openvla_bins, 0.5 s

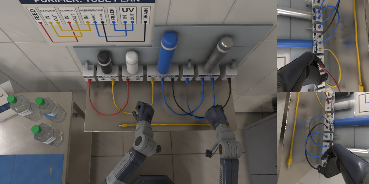R 360 94 1112, 51 -23 83, -67 -71 22, 11, tips 16 28 124, 15 65 125, 6 44 74, -10 40 66, -22 39 60. L -5 82 1115, -53 -19 83, -62 75 -23, 10, tips 15 -29 125, 15 -65 126, 6 -44 74, -10 -40 66, -21 -39 60. Base. Camera 1212, 0 -32 -95

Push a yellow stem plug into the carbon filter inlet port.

128 175 130 131 150 194 29 128 128 128 128 128 128 128 128 128 128 128 128 128 128 128 95 170 130 130 104 59 26 128 128 128 128 128 128 128 128 128 128 128 128 128 128 128 128 128 128
